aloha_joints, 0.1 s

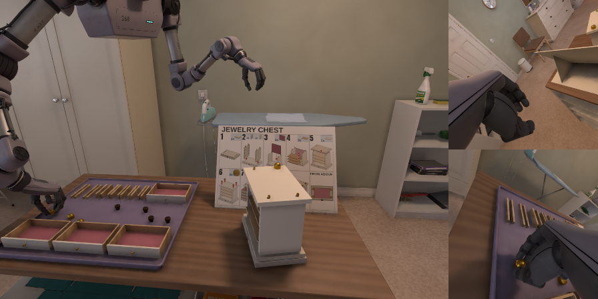R joints -35 39 70 96 -59 -132, 34 -453 852, 0 0 -100, 12 99 0, 12, tips 15 32 125, 22 59 125, 5 58 126, -12 41 57, -27 39 52. L joints -3 8 129 6 -83 -1, 447 300 1191, 11 6 -99, -99 8 -10, 25, tips 15 -27 124, 22 -67 125, 5 -66 125, -13 -67 122, -32 -68 110. Torso joints 734. Base. Camera 915 -798 1329, -47 81 -35, 87 49 -2
[-0.050, 0.144, 2.254, 0.097, -1.450, -0.009, 0.26, 0.015, -0.027, 0.124, 0.022, -0.067, 0.125, 0.005, -0.066, 0.125, -0.013, -0.067, 0.122, -0.032, -0.068, 0.110, -0.609, 0.687, 1.217, 1.678, -1.024, -2.303, 0.12, 0.015, 0.032, 0.125, 0.022, 0.059, 0.125, 0.005, 0.058, 0.126, -0.012, 0.041, 0.057, -0.027, 0.039, 0.052, 0.734, 0.000, 0.000, 0.000]

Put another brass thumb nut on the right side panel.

[-0.049, 0.143, 2.253, 0.096, -1.450, -0.010, 0.26, 0.015, -0.027, 0.124, 0.022, -0.067, 0.126, 0.005, -0.066, 0.125, -0.013, -0.067, 0.122, -0.032, -0.068, 0.110, -0.689, 0.766, 1.394, 1.685, -0.995, -2.186, 0.00, 0.016, 0.044, 0.121, 0.021, 0.052, 0.123, 0.005, 0.053, 0.123, -0.011, 0.041, 0.057, -0.027, 0.040, 0.051, 0.734, 0.000, 0.000, 0.000]
